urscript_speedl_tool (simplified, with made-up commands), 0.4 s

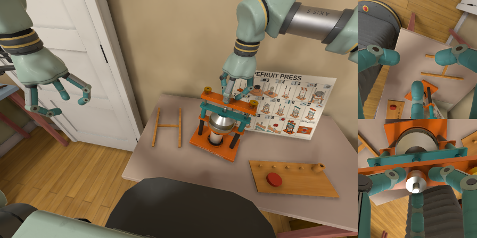R 178 309 395, 0 100 0, 42 0 -91, 35, tips 0 -26 146, 22 13 146, -22 13 147. L -301 262 295, 0 100 1, -63 0 78, 50, tips 0 33 133, 28 -16 134, -28 -16 134. Base. Camera 601, 0 73 68, 100 0 0

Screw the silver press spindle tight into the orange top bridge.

right: speedl(in_tool([0.000, 0.001, 0.001, 0.01, 0.00, -2.18]), a=5)
right: rq_move(191)
right: set_thumb([0.000, 0.000, 0.000])
right: set_index([0.000, 0.000, 0.000])
right: set_middle([0.000, 0.000, 0.000])
left: speedl(in_tool([0.000, 0.000, 0.000, 0.00, 0.00, 0.00]), a=5)
left: rq_move(166)
left: set_thumb([0.000, 0.000, 0.000])
left: set_index([0.000, 0.000, 0.000])
left: set_middle([0.000, 0.000, 0.000])
set_base([0.000, 0.000, 0.000])
